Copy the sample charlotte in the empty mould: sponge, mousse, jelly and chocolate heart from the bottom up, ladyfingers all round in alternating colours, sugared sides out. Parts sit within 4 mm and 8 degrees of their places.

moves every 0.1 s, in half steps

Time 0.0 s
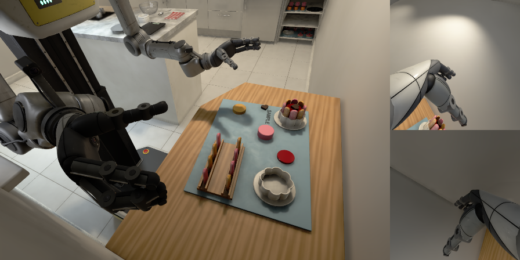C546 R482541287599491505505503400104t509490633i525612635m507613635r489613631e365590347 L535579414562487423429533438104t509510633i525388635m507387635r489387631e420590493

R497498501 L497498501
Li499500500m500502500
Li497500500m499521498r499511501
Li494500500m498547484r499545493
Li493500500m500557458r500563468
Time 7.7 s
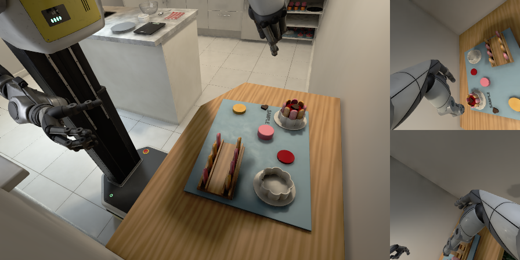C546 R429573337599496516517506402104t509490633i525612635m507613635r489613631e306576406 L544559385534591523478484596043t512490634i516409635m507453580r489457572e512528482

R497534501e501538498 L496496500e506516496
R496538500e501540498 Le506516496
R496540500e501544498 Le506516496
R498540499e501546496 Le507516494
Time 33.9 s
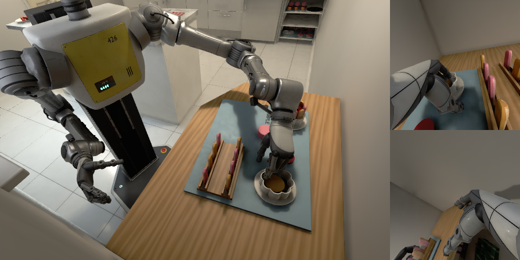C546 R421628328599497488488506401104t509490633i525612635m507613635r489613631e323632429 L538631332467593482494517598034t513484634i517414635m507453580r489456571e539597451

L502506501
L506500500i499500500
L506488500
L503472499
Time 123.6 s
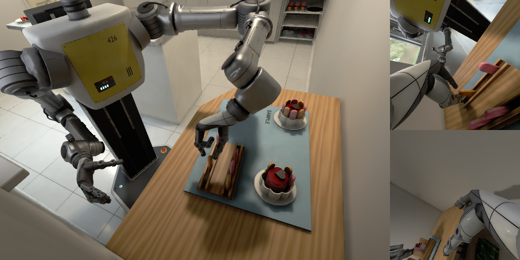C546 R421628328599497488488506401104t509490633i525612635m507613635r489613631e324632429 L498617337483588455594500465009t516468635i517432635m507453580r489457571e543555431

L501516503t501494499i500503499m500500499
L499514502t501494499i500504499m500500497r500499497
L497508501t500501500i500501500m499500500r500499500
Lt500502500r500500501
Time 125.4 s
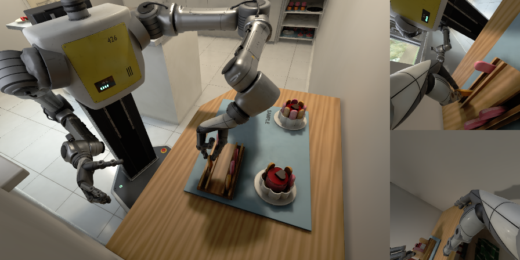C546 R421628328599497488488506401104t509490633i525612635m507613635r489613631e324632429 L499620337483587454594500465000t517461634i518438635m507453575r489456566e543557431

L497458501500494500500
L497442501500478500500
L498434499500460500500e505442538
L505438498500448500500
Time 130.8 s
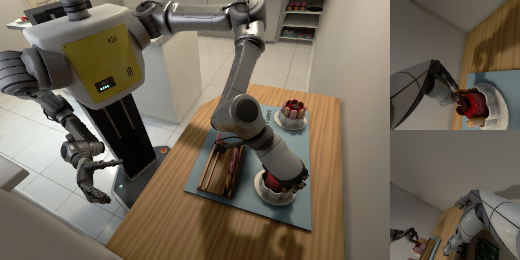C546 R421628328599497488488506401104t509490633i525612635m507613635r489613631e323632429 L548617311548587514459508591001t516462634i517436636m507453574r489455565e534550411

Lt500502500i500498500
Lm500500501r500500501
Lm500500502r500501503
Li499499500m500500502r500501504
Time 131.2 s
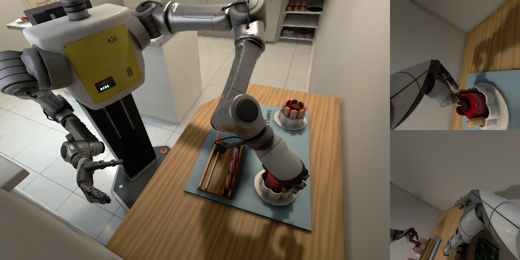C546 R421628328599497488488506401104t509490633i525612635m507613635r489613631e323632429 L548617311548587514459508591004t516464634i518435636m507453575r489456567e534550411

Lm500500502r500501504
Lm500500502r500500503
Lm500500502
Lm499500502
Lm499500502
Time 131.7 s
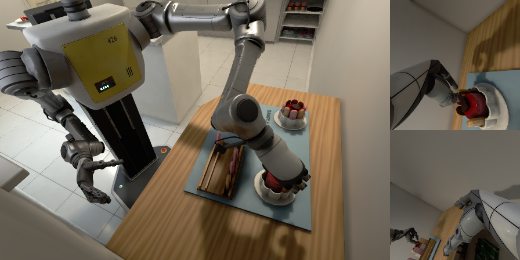C546 R421628328599497488488506401104t509490633i525612635m507613635r489613631e323632429 L548617311548587514459508591004t516464634i517434636m506453579r489456571e534550411

Lm500500502
L497496501
L496480505500498500500
L489464511499492502500t500502500i500499500
L472464528500476504500t500504500i500497500
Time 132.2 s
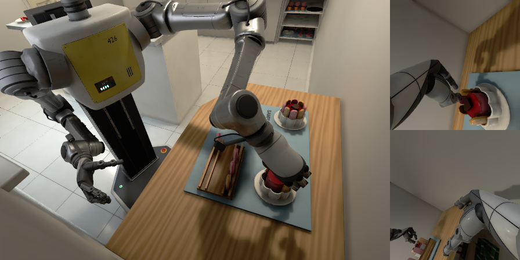C546 R421628328599497488488506401104t509490633i525612635m507613635r489613631e323632429 L547613312547587515456508590005t516464634i517434636m507453580r489456571e534547411

L455474547500460506500
L439484560499452508500e490486486
L432494568501448509500e490490486
L430498574500446511500e490492486
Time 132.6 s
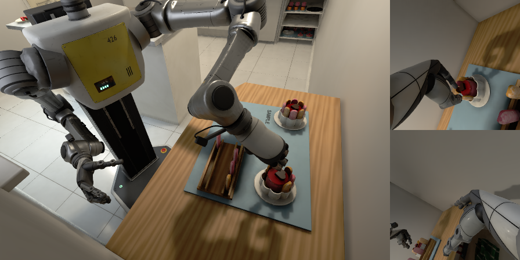C546 R421628328599496488488506401104t509490633i525612635m507613635r489613631e324632429 L535610324534590527429505571009t516467634i517432636m507453580r489456571e533544410

L430500572498446510500e490494486
L437504566499448508500e489484485
L447514555500454506500e484474481
L466524534500468504500e482470480
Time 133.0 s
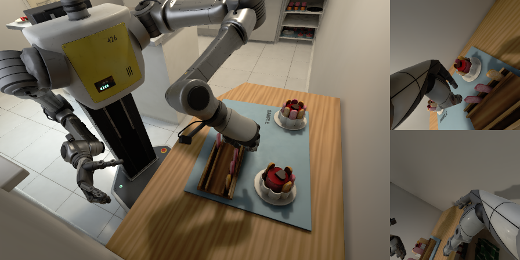C546 R421628328599496488488506401104t509490633i525612635m507613635r489613631e324632429 L523611337518592534410502544009t516468634i517432636m507453580r489456571e531541407

L485530518501482503500e482476480
L495520507501492503500
hold
hold
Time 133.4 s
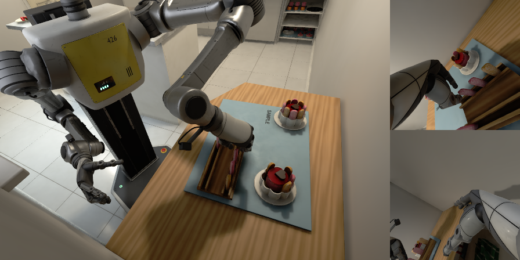C546 R421628328599497488488506401104t509490633i525612635m507613635r489613631e324632429 L519616340512593535405500532009t516468634i517432636m507453580r489456571e529538405

hold
hold
L497504501
L497512501t501498500i500502500
L497514501500498500500t500496499i500504499
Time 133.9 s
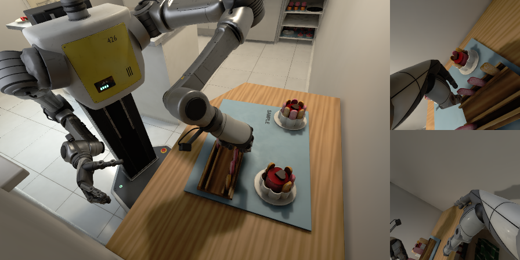C546 R421628328599497488488506401104t509490633i525612635m507613635r489613631e324632429 L519617340512593536405500532009t516467634i517432636m507453580r489456571e529539405

L499512502t500495499i500505499m500500497r500500498
L499506502t500499500i500501500m499500500r500500501
Lt500498500i500502500m500500499r500500499
Lt500502501i500499501m500500502r500500501
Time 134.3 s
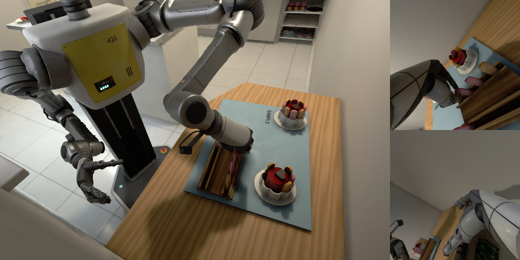C546 R421628328599497488488506401104t509490633i525612635m507613635r489613631e324632429 L519619340512593536405500532003t516463634i517436635m507453579r489456570e529540404

Lt500498501i500503501
Lt500497500i500504500
Lt501495500i501507500
Lt501495500i501507500
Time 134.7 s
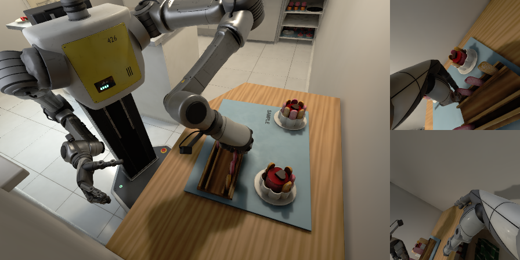C546 R421628328599497488488506401104t509490633i525612635m507613635r489613631e324632429 L519619340512593536405500532000t516462635i517439637m507453580r489456571e529540404

Lt500496499i501505498m500500499
Lt501495498i501505497m500500497r500500497
Lm500500496
Lr500500497
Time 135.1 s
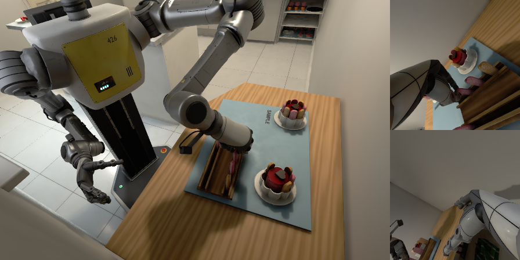C546 R421628328599497488488506401104t509490633i525612635m507613635r489613631e324632429 L519619340512593536405500532000t517462634i517439636m507453577r489456568e529540404

Lm500500497r500499497
hold
L499496502
L499480502
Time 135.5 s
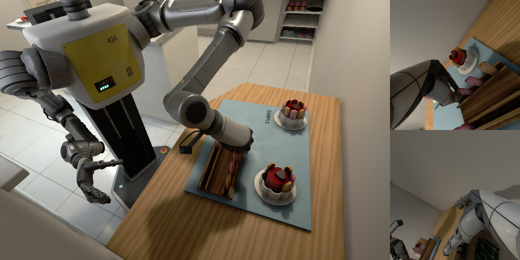C546 R421628328599496488488506401104t509490633i525612635m507613635r489613631e324632429 L519619340512593536405500532000t517462634i517439636m507453575r489455566e529540404

L499462502500504500500
L499446502500520500500
L500438500500536500500
L506442502500544500500e514458544
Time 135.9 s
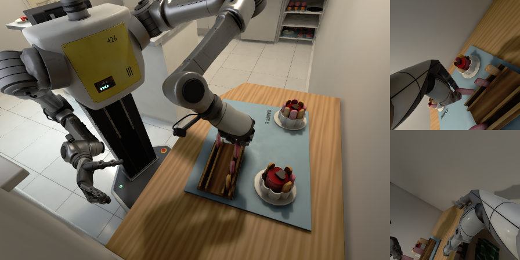C546 R421628328599496488488506401104t509490633i525612635m507613635r489613631e324632429 L520607340518593533413500549000t517462634i517439636m507453575r489455566e530534409

L511452500500550500500e516464549
L518462496501552498500
L528468493500552500500
L537476492500552500500
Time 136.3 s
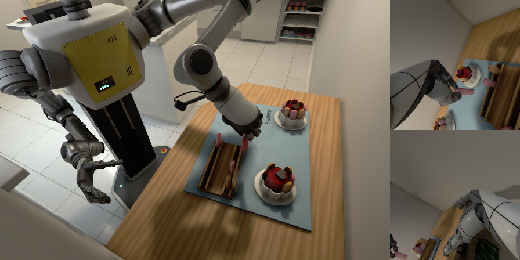C546 R421628328599496488488506401104t509490633i525612635m507613635r489613631e324632429 L525599338530592524438500578000t517462634i517439636m507453575r489455566e534528421

L542484490500552500500
L549492488498552499500e525510565
L554496486498552499500e523512564
L557500485497552501500e519512558
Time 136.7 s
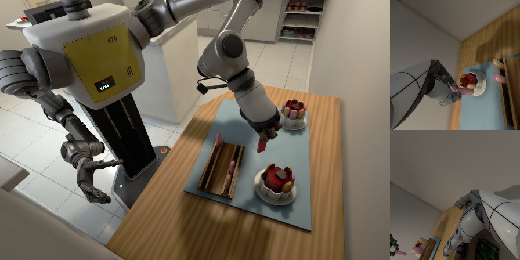C546 R421628328599497488488506401104t509490633i525612635m507613635r489613631e323632429 L536598335538592511473500596000t517462634i517439636m507453575r489455566e539529434

L554502486497552501500
L549510488498554499500
L541518492500552500500
L533526493499550502500
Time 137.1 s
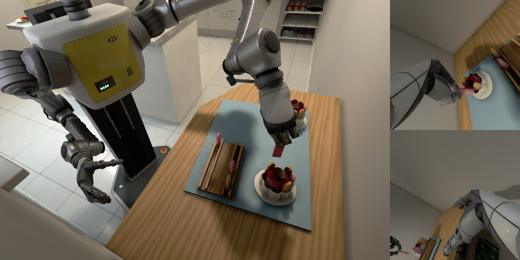C546 R421628328599497488488506401104t509490633i525612635m507613635r489613631e323632429 L546600332540592498507499600000t517462634i517439636m507453575r489455566e542531443

L523532496497544501500
L513534499498530499500
L504532500498518499500
L498518499
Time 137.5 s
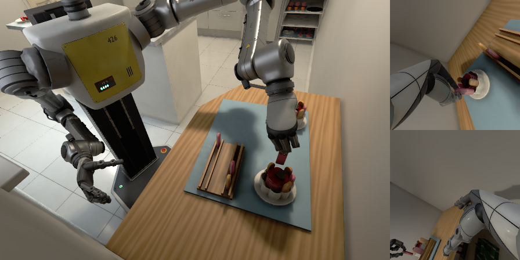C546 R421628328599497488488506401104t509490633i525612635m507613635r489613631e324632429 L549608331538592487532501595000t517462634i517439636m507453575r489455566e543534444

L499506502500502500500
hold
hold
hold
L493502491501494496500
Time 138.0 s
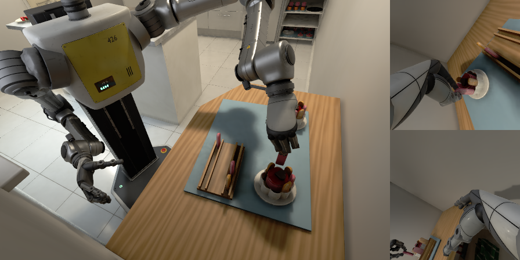C546 R421628328599497488488506401104t509490633i525612635m507613635r489613631e324632429 L549608331538592487532501595000t517462634i517439636m507453575r489455566e543535445

L488506481502490494500
L489510483
L492514488498498499500e500512487
L495516496501500498500
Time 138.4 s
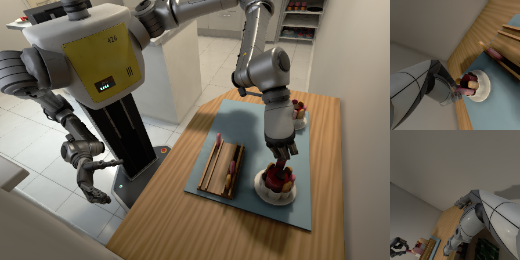C546 R421628328599497488488506401104t509490633i525612635m507613635r489613631e324632429 L548610328540591489528499596000t517462634i517439636m507453575r489455566e543537441

L496516499505500498500
L496516499508500496500
L496518499508500496500
L499518502501500498500
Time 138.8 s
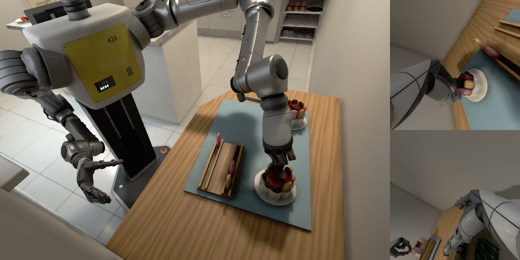C546 R421628328599497488488506401104t509490633i525612635m507613635r489613631e324632429 L548615327542590493528494596000t517462634i517439636m507453575r489455566e542538437

L499514504496500500500
L499508504495500502500
hold
L497498501i500504499m500500499
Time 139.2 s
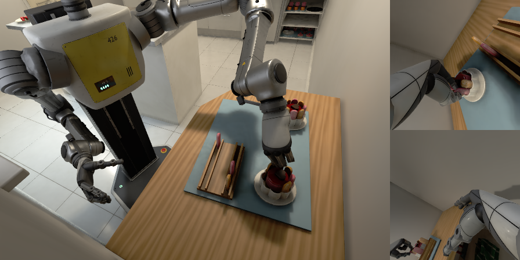C546 R421628328599497488488506401104t509490633i525612635m507613635r489613631e324632429 L548618328541591491528497596000t517462634i517439636m507453575r489455566e543541438

hold
hold
hold
Lt501498499i501502499
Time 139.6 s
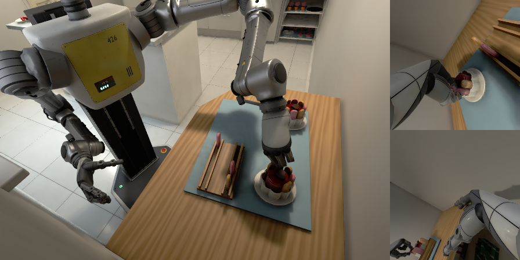C546 R421628328599497488488506401104t509490633i525612635m507613635r489613631e324632429 L548617328541591491528497596000t517462634i517439636m507452574r489455566e543541439

Lt500501500i500500499
Li500499500
hold
Lt500501500i500499500
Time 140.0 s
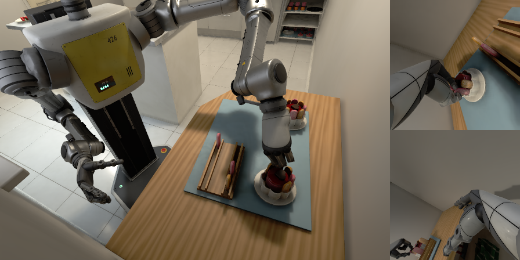C546 R421628328599497488488506401104t509490633i525612635m507613635r489613631e324632429 L548617328541591491528497596002t516463634i517438636m507452574r489455566e543541439

Li500499500
Lt500502500i500497500
Li499497500m500500501r500500501
Lt500501500m500501503r500501503
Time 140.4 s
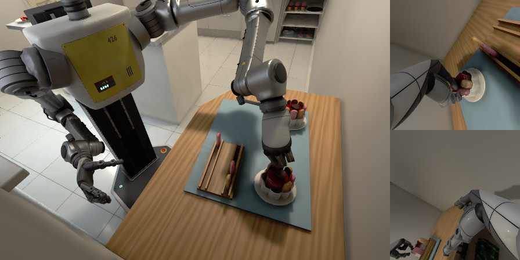C546 R421628328599497488488506401104t509490633i525612635m507613635r489613631e324632429 L548617328541591491528497596004t516464634i517436636m507452574r489455566e543541439

Lm500501504r500501504
Lt500499500m500501504r500501504
Lm500500502
Lm500499502
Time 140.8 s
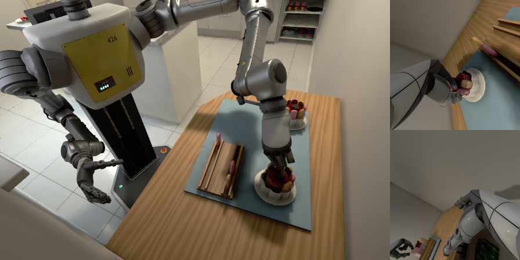C546 R421628328599497488488506401104t509490633i525612635m507613635r489613631e324632429 L548617328541591491528497596004t516464634i517434636m507454579r489457571e543541439

L496488500500502500500
L491470501500508500500
L484464503499522497500t500503500i500497500
L476470506499540497500
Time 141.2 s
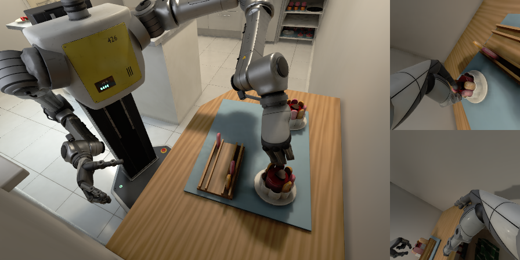C546 R421628328599497488488506401104t509490633i525612635m507613635r489613631e324632429 L547614328541591489533497594004t516464634i517434636m507453580r489457571e542537440

L469480510499552497500
L465488508498554499500
L461494507498554499500t500501500e497492497
L455496507498556499500e515546510
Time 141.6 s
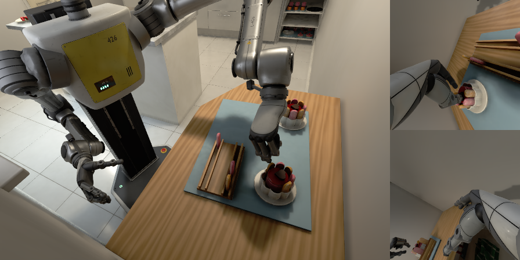C546 R421628328599496488488506401104t509490633i525612635m507613635r489613631e324632429 L540610328535589473565497576009t516467634i517432636m507453580r489457571e540528440

L452500510498558499500e521570512
L452498510497560501500e517570506
L452498508497560501500e511564493
L453500506497558501500e506558483
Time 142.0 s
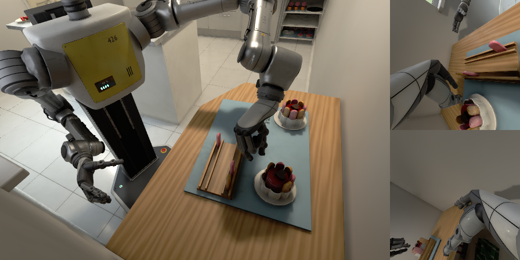C546 R421628328599497488488506401104t509490633i525612635m507613635r489613631e323632429 L530610330521588458591498542009t516467634i517432636m507453580r489457571e544542442

L453500506497558501500e502550473
L455502507499558502500e498546461
L460506504499558502500e493538457
L469512503499556502500
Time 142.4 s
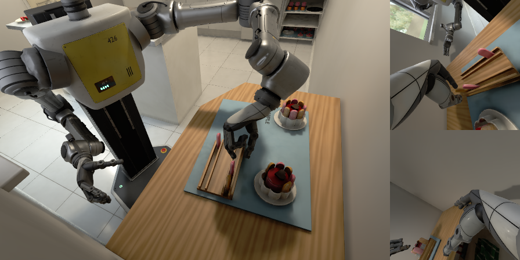C546 R421628328599497488488506401104t509490633i525612635m507613635r489613631e323632429 L519610330498587451600499494009t516467634i517432636m507453580r489457571e544551435

L476520502499548502500
L484528503499534502500
L490526503500520500500
hold
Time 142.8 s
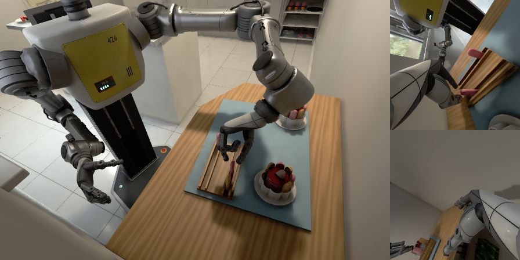C546 R421628328599497488488506401104t509490633i525612635m507613635r489613631e324632429 L515615331484586452595500469009t516467634i517432636m507453580r489457571e542558428

hold
hold
hold
hold
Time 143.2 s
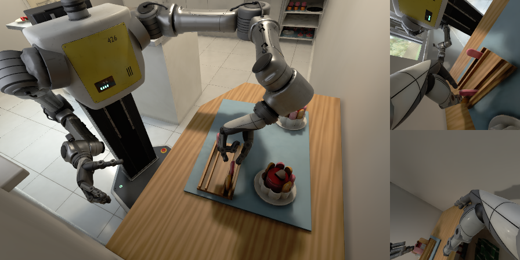C546 R421628328599497488488506401104t509490633i525612635m507613635r489613631e324632429 L515616331484586452594500467009t516467634i517432636m507453580r489457571e542558428

L500506500
L502514501t500498500i500502500
L500516500t500496499i500504499
L498514499t500495499i500505499m500500497r500499498
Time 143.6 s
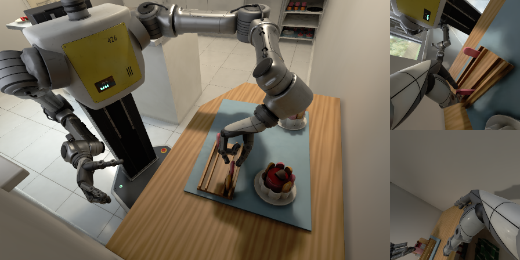C546 R421628328599497488488506401104t509490633i525612635m507613635r489613631e324632429 L515619331484586453594500467005t516465634i517435635m507453580r489457571e542559427

L497508501t500499500i500501500m499500500r500500501
Lt500498500i500502500m500500499r500500499
Lt500502501i500498501m500500502r500500501
Lt500500501i500500501
Lt500497500i500503500
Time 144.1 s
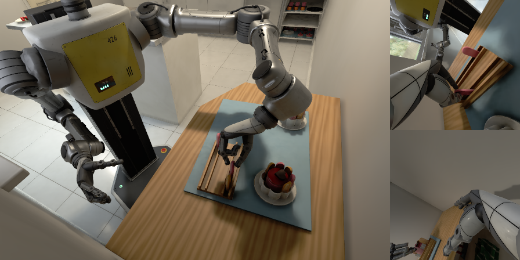C546 R421628328599497488488506401104t509490633i525612635m507613635r489613631e324632429 L515620331484587453594500467005t516465634i517435636m507453580r489456571e542560427

Lt501494500i501506500
Lt501494500i501506500
Lt500499499i500502499
Lt500496498i500505497m500500498r500500498
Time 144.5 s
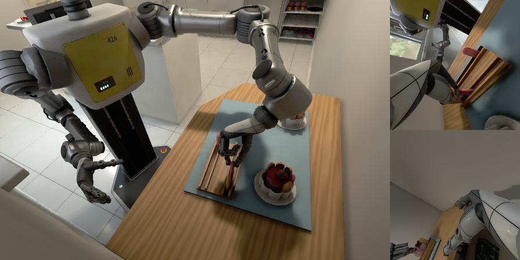C546 R421628328599497488488506401104t509490633i525612635m507613635r489613631e324632429 L515620331484586453594500467000t516462635i517438636m507453580r489456571e542560427

Lm500500496r500500497
Lt501493499i501506499r500500497
Lm500500497r500500497
hold
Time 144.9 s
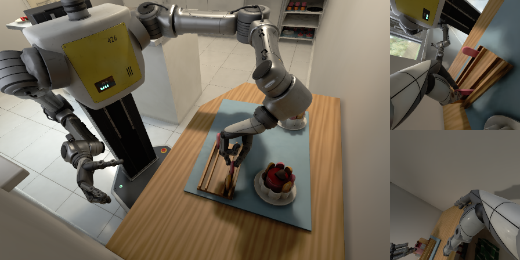C546 R421628328599497488488506401104t509490633i525612635m507613635r489613631e324632429 L515620331484587453594500467000t517461635i517438636m507453576r489456567e542560427

Lm500500498r500499498
L499496502
L500482500e500482496
L500464500e501476496
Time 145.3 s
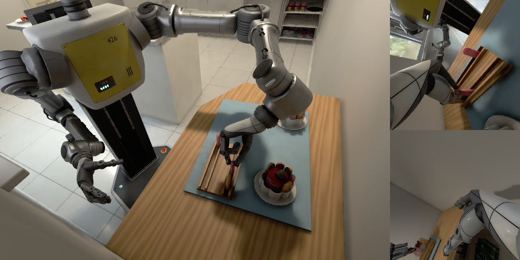C546 R421628328599497488488506401104t509490633i525612635m507613635r489613631e324632429 L515618331484587453594500467000t517461635i517438636m507452574r489455565e542559427

L505444498e499476497
L517436496e497474497
Re497506497 L541448488e494480483
L563466479499500502500e487492465
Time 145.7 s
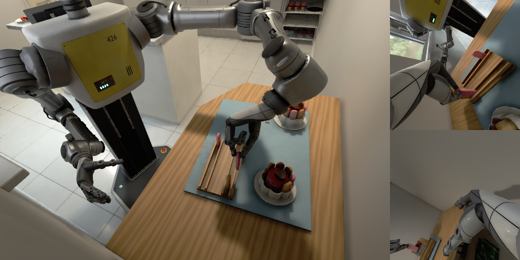C546 R421628328599496488488506401104t509490633i525612635m507613635r489613631e324631429 L520607329484586452594499467000t517461635i517438636m507452574r489455565e541553426

L570488477e483504460
Re501500498 L566500478e484508458
L544514486498498499500e489512466
Re504496501 L521522495e494514483
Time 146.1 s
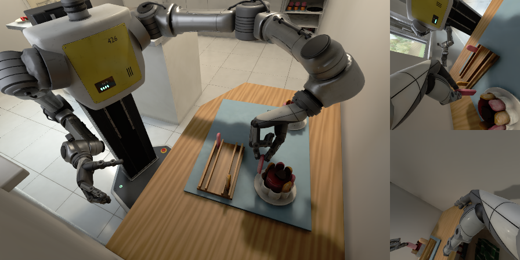C546 R421628328599497488488506401104t509490633i525612635m507613635r489613631e323632428 L534606325482586452595501467000t517461635i517438636m507452574r489455565e538554418

L506518500
hold
hold
hold
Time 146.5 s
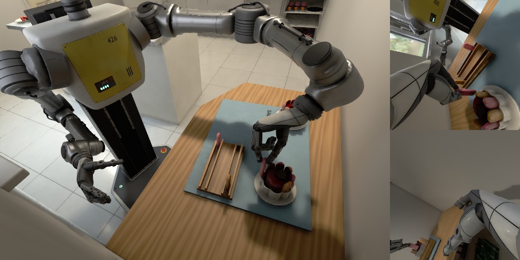C546 R421628328599497488488506401104t509490633i525612635m507613635r489613631e323632429 L535609325483586451595500468000t517461635i517438636m507452574r489455565e538556418

hold
L508502496504504501500
L514508492507506503500
L512514492
